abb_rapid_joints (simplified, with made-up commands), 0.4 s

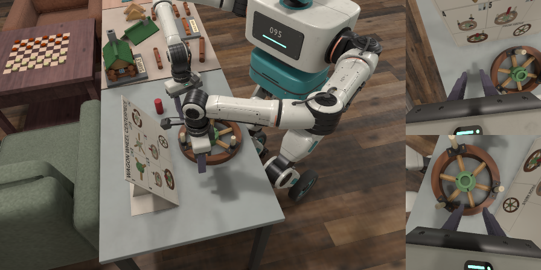R joints 107 43 -118 114 -82 62 -13, 417 -146 90, 3 15 -99, 98 -18 0, 57. L joints 95 18 -94 70 -85 89 24, 552 90 144, 1 0 -100, -48 -88 0, 39. Torso joints 227. Base. Camera 852 521 910, -38 -52 -77, -77 64 -5
T_ROB_R: MoveAbsJ [107.4,42.7,-117.8,113.8,-82.0,61.9,-13.5], v10, fine, tool0;
T_ROB_R: g_MoveTo 57.2;
T_ROB_L: MoveAbsJ [94.8,17.5,-93.8,70.0,-85.2,89.0,23.9], v10, fine, tool0;
T_ROB_L: g_MoveTo 39.3;
Set_torso [227.0];
Set_base [0.0,0.0,0.0];

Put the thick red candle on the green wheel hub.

T_ROB_R: MoveAbsJ [112.0,51.3,-122.3,109.2,-80.5,68.5,-15.2], v300, fine, tool0;
T_ROB_L: MoveAbsJ [95.3,17.5,-93.6,69.9,-84.9,89.5,23.8], v10, fine, tool0;
Set_torso [222.0];
